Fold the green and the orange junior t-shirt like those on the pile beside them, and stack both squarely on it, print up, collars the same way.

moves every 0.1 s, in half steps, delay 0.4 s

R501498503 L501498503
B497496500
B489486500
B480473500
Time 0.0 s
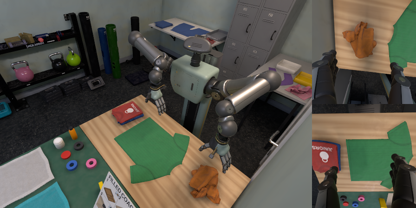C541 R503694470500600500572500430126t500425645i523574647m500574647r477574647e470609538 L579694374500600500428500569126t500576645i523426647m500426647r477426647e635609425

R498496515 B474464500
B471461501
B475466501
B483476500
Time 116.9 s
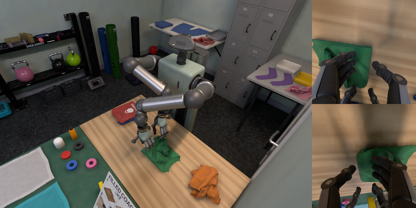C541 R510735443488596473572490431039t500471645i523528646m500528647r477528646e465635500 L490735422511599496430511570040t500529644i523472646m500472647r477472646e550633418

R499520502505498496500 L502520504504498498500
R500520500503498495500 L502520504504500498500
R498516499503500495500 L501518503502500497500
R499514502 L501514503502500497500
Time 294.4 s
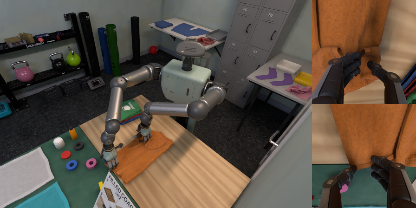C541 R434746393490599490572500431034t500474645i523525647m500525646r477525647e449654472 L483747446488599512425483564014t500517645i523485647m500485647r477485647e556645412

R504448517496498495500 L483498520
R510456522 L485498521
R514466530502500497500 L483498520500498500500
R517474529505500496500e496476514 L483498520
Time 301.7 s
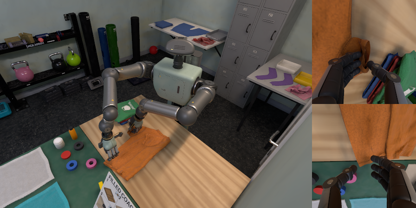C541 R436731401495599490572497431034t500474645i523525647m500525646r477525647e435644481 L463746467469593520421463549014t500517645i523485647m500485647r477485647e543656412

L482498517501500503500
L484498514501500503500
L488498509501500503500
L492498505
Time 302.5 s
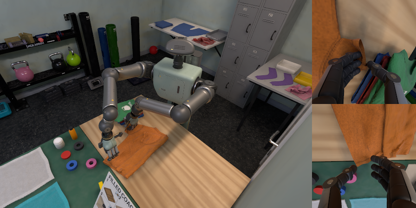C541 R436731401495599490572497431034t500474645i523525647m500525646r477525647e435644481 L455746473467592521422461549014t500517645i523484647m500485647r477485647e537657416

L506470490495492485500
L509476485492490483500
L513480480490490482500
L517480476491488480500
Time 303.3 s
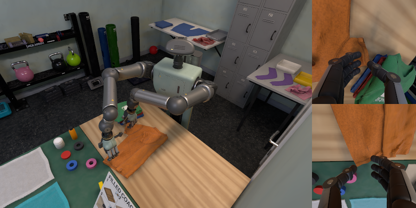C541 R436731401495599490572497431034t500474645i523525647m500525646r477525647e435644481 L457737468483598511412480542014t500517645i523484647m500485647r477485647e531646424

hold
hold
R500500507503496499500t500499500i500501500m500501500r500501500 L497500505498498499500t500502500i500499500m500498500r500498500
R497506512504494498500 L491502511498494496500t500505500i500495500m500494500r500495500
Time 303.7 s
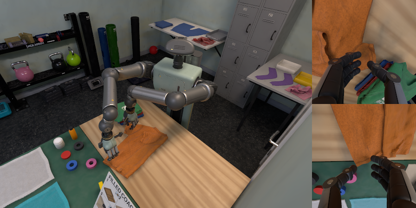C541 R436731401495599490572497431034t500474645i523525647m500525646r477525647e435644481 L461735462493600505407491536014t500517645i523484647m500485647r477485647e530643426

R492512516506490499500r500501500 L486506515498488496500t500509500i500492500m500491500r500492500
R488520519508486498500t500499500 L485512517496484495500t500509500i500491500m500491500r500491500
R491524518510486499500 L485516517497484493500t500507500
R493528515508486498500 L485520517497484493500
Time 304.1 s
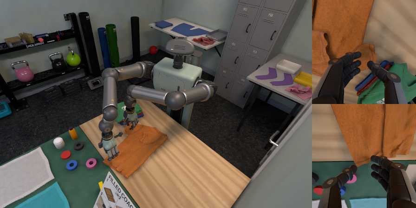C541 R436732402496600492574497432034t500473645i523525647m500526646r477525647e435644481 L460735463494600504407492536016t500518645i523484647m500484647r477484647e528643428

R495530511507488497500 L489524514496486495500
R495528511504492498500 L493526512497488498500
R498522508503496499500 L496524507498490499500
R500516507 L500518504498492499500
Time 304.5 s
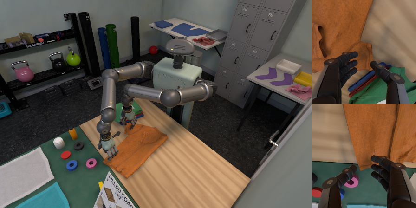C541 R434737406498600497580500439036t500473645i523526647m500526646r477526647e435647480 L456738466498600502403497525034t500526645i523475647m500475647r477475647e522646435

R502508504500498500500 L501508503
hold
hold
hold
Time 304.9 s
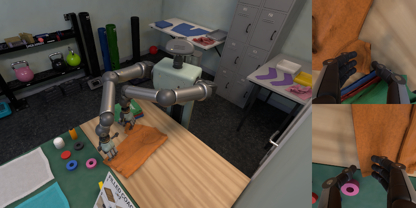C541 R432743407500600500583500444036t500472645i523526647m500526646r477526647e435650479 L454744468500600500401500517035t500528645i523474647m500474647r477474647e518650438

R504500500 L502500501
R504504500 L502504501
R504506500 L502508501
R503508502 L500508500
R503508502 L500508500
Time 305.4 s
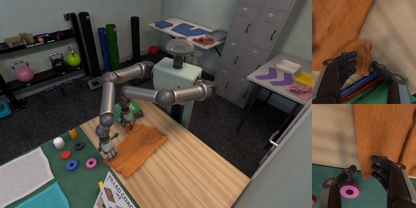C541 R432744408500600500583500444036t500472645i523526647m500526646r477526647e435650479 L454744468500600499401500516035t500528645i523474647m500474647r477474647e518650439

R502506501 L499506502
R503506499 L501506503
R503506502 L502506501
R503508502 L503508499
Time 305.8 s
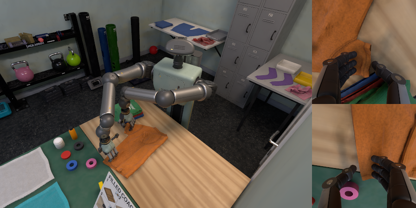C541 R433745408500600500583500444036t500472645i523526647m500526646r477526647e435651479 L454746468500600499401500516035t500528645i523474647m500474647r477474647e517651439

R502508501 L502508501
R502506501 L503508502
R502498501r500501500 L503498499
L502498501i500499500m500499500
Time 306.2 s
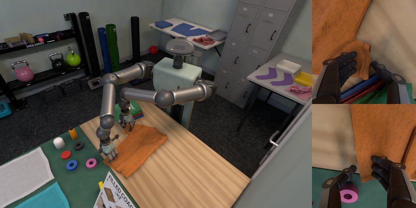C541 R433747407500600500583500444036t500472645i523526647m500526646r477526647e435653479 L453748468500600499401500516035t500528645i523474647m500474647r477474647e517653439

hold
hold
hold
Ri500501500
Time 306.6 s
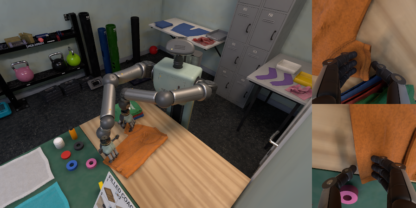C541 R433748407500600500583500444036t500472645i523526646m500526646r477525647e435653479 L453748468500600499401500516035t500528645i523474647m500475646r477474647e517653439

Rr500501500
R503500502 L503500502
R503502502 L503502502
hold
R502504501m500500501 L503502499
hold
Ri500501501 L502504501m500499501r500499500
Rm500501501
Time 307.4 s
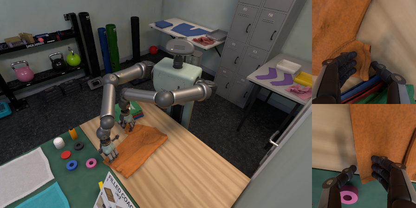C541 R433748407500600500583500444035t500472645i523526646m500526646r477526646e435653479 L454749469500600499401500516036t500528645i523474646m500474646r477474647e517653439

Rr500502501
Ri500502501
hold
R503504502t500502500i500498500m500497500r500498500 L504504500t500497500i500502500m500502500r500502500
R504504500t500505500i500495500m500495500r500495500 L507502500t500495500i500504500m500505500r500504500
R507502500i500495500m500495500r500495500 L507502500i500504500r500504500
R507502500t500505500i500495500m500495500r500495500 L507502500t500495500i500504500m500504500r500504500
R506502499t500505500i500495500m500495500r500495500 L507502500t500495500i500504500m500504500r500504500
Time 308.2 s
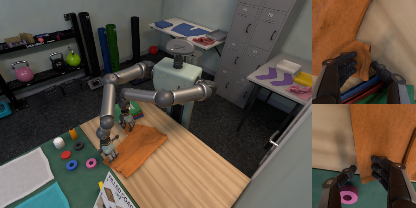C541 R433748407500600500583500444035t500472645i523526647m500525647r477526647e435653479 L454749469500600499401501516035t500528645i523474646m500474647r477474646e517653439

R506504499t500505500i500495500m500495500r500495500 L507502500t500495500i500504500m500504500r500504500
R507504500t500505500i500495500m500495500r500495500 L507502500t500495500m500504500
R507502500t500504500i500495500m500495500r500495500 L507502500t500495501i500504501m500504501r500504501
R506504499t500504500i500496500m500495500r500495500 L507502500t500495500m500504501
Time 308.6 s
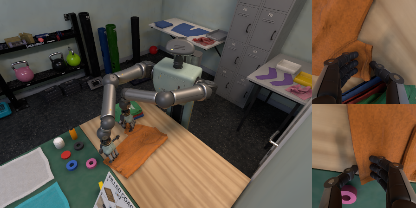C541 R434748407500600500583500444025t500477645i523520646m500520647r477521646e436653478 L455749468500600499401500516025t500522645i523479646m500479646r477479646e518653438

R506504499t500504500i500496500m500495500r500495500 L510502499t500495500i500504501m500504501r500504501
R507504500t500504500i500496500m500496500r500496500 L510504499t500494500i500504500m500505500r500505500
R507504500t500505500i500496500m500496500r500496500 L507504500t500495500i500504500m500505500r500505500
R507504500t500505500i500496500m500496500r500496500 L507502500t500495499i500504500m500504500r500504500
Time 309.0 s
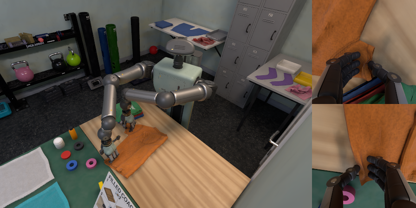C541 R435748406500600500583500444014t500483645i523514646m500514646r477515646e436653477 L456749468500600499401500516015t500517645i523484646m500484646r477484646e518652437

R507504500t500505500i500496500m500496500r500496500 L507502500t500494500i500504501m500504501r500504501
Rt500505500i500496501m500496501r500496501 L507504500i500504501m500504501r500504501
R503504502t500505500i500497501m500496501r500496501 Lt500495499i500504500m500505500r500504500
Rt500504499i500496500m500495500r500496500 L504504500t500499499i500505500m500506500r500505500
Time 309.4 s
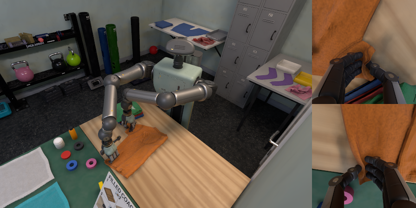C541 R436748405500600500583500444005t500487645i523509646m500509646r477510646e437654477 L457749468500600499401500516004t500511645i523489646m500490646r477490646e519652436

Rt500501499i500495500m500499500r500495500 L503504499i500505500m500501500r500506500
Rt500505498i500499500m500498499r500499500 Li500505500
R501504503t500510496i500498499m500495498r500497499 L502502501t500492497i500501499m500504498r500501499
Rt500515493i500496497m500493497r500496497 Lt500487495i500502498m500507498r500502498
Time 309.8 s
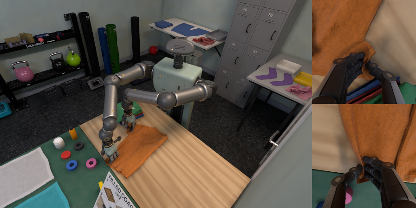C541 R437748405500600500583500444000t500488646i523505647m500506647r477505647e438654476 L458749468500600499401500516001t500511646i523494647m500492647r477494647e520652435

Rt500516493i500495497m500491497r500495497 Lt500483493i500504497m500509497r500504497
hold
Lm500510496
R503504502
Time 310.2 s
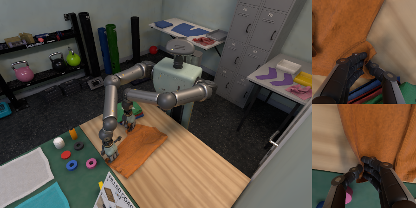C541 R437748405500600500583500444000t500489646i523502646m500507647r477501646e438654476 L458749468500600499401500516000t500511646i523498646m500493647r477498646e520652435

hold
Lt500486493
hold
R503500502 L504492498502506501500
R503498502 L506480499502510504500
R504496500501500503500 L507472497502512504500
R504492500 L508472495501512503500
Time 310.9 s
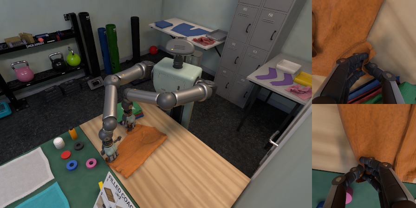C541 R436748405500600500583500444000t500491645i523499644m500507647r477498644e438654476 L458749468500600499401500516000t500509645i523501644m500491647r477501644e520652435

R504492500501500503500 L509472494501512503500
R504492500 L510472495502512504500
R504490500501500503500m500488495 L512472491502512504500
R506490499500502504500 L515472491502512501500
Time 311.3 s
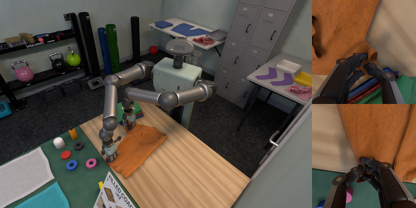C541 R437747405499600500583501444000t500493645i523499644m500509648r477498644e438653476 L459744467498600501403498524000t500506644i523501644m500489648r477502644e522649433

R506490499 L515470491502514501500
R507490500499500502500 L518470490502516504500
R507490500501500503500 L521470485502516504500
R507490500501500503500 L526472481502516504500
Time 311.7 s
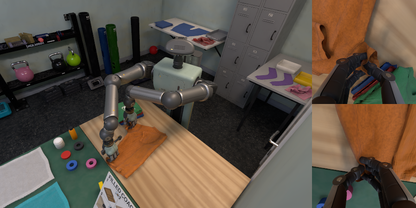C541 R437745404497600500583503444000t500493645i523499644m500509648r477498644e439652476 L461738465496600502406496533000t500506644i523501644m500489648r477502644e526645430

R508490498501500503500 L527474479502516504500
R507492497500500504500 L527478479502516504500
R508494498 L527482479502516504500
R507494500501500503500 L528484477502516504500
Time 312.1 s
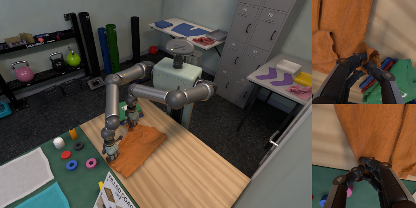C541 R438744404495600501583504444000t500493645i523498644m500509648r477498644e440651475 L465732462494600505410493544000t500506644i523501644m500489649r477502644e533641425

R508492498501502503500 L531484477502516504500
R508494498 L532486475502516504500
R508494498498500503500 L532490475502516504500
R508496498500500504500 L532496475503516502500
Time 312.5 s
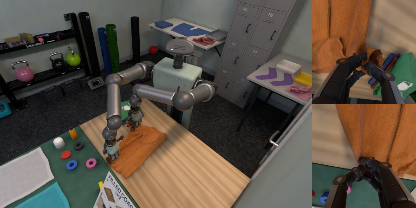C541 R439742403493600501582506444000t500493645i523498644m500509648r477498644e442650474 L471728457492599507417489554000t500506644i523501644m500489649r477502644e541638419

R507498497501500506500 L532498475505516503500
R507500497 L532500475506516506500
R508498498501500506500 L531504477506516506500
R508498498501502506500 L531508477506516506500
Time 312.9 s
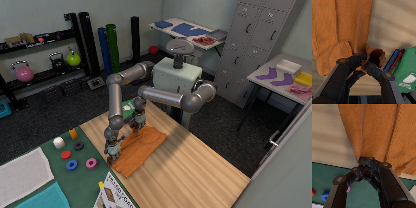C541 R441741402490600500582508443000t500493645i523498644m500509648r477498644e444650473 L477726451491599510424486564000t500506644i523501644m500489649r477502644e550637414

R508498498501502506500 L531510477507516507500
R507500500501500506500 L529510476507516507500
R508500498501500506500 L528514477506516506500
R507502497501500506500 L524518480506516506500
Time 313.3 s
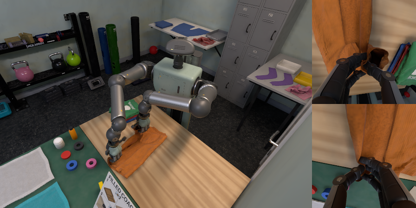C541 R442741401487599502581512443000t500493645i523498644m500509648r477498644e447650471 L484727446488598516433480572000t500506644i523501644m500489649r477502644e560639408

R506504499502500504500 L524520480507516504500
R504504500502502504500 L523524481507514504500
R504504500501502506500 L521524485507514507500
R504502500503500507500 L517524487507516507500
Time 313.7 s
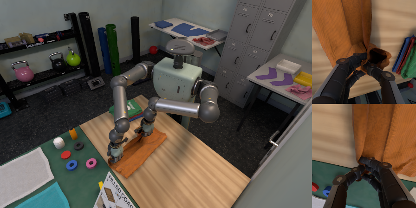C541 R443742400483598503580516443000t500493645i523498644m500509648r477498644e451650469 L489730441486596523444473578000t500506644i523501644m500489649r477502644e570643404

R504502500501500506500 L514522490506514506500
R503502502 L511520493502510504500
R502502504501500503500 L509518494502508504500
R501502503 L508516495503508502500
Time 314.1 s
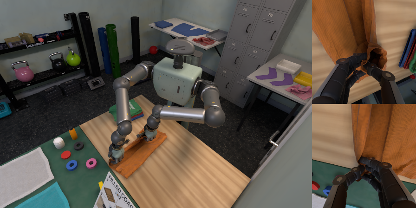C541 R444743400479598505579520443000t500493645i523498644m500509648r477498644e455652467 L494736437485594530455466583000t500506644i523501644m500489649r477502644e576648401

R502502501501500503500 L508516495503508502500
R502502501501500503500 L507516497502508504500
R502502504501500503500 L504516498502508504500
R502502504501500503500 L502512501503508502500
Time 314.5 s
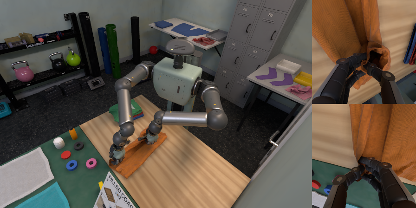C541 R445744399477597506579522443000t500493645i523498644m500509648r477498644e456653466 L496740435485593534461463585000t500506644i523501644m500489649r477502644e579651400

L501506503503506502500
Le500496500
hold
hold
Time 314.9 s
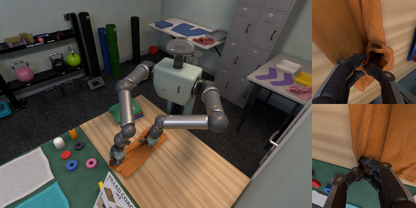C541 R445744399475597506578524443000t500493645i523498644m500509648r477498644e458654465 L497743434485592537468460586000t500506644i523501644m500489649r477502644e579653399

hold
L499500502
R497498505
hold
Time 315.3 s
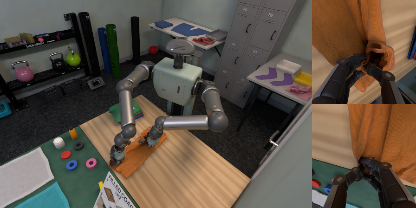C541 R445745399475597507578524443000t500493645i523498644m500509648r477498644e458654465 L497744434485591538469459586000t500506644i523501644m500489649r477502644e580652400

R499500506
hold
hold
R501498503
R502498501502502501500
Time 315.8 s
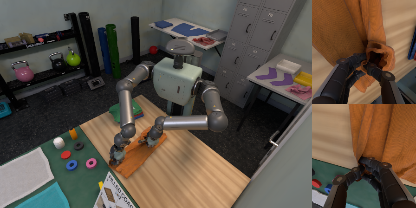C541 R444745399475597507578524443000t500493645i523498644m500509648r477498644e458654465 L497744434485591538469459586000t500506644i523501644m500489649r477502644e579653400

R506498499
R509498496501502503500
R513498494501502506500
R514498492502502504500
R514498492502502504500
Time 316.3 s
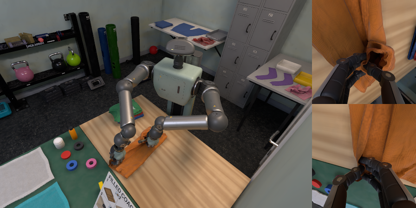C541 R445745399475596508578525442000t500493645i523498644m500509648r477498644e460654464 L497744434485591538469459586000t500506644i523501644m500489649r477502644e579653400

R510498495
R508498498501500503500
R503498502
hold
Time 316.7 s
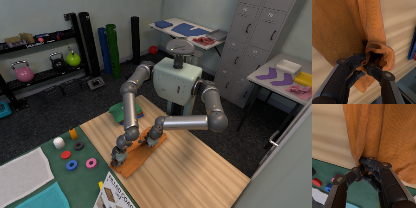C541 R447745397472596509576528441000t500493645i523498644m500509648r477498644e468658461 L497744434485591538469459586000t500506644i523501644m500489649r477502644e579653400

hold
hold
hold
R499498506
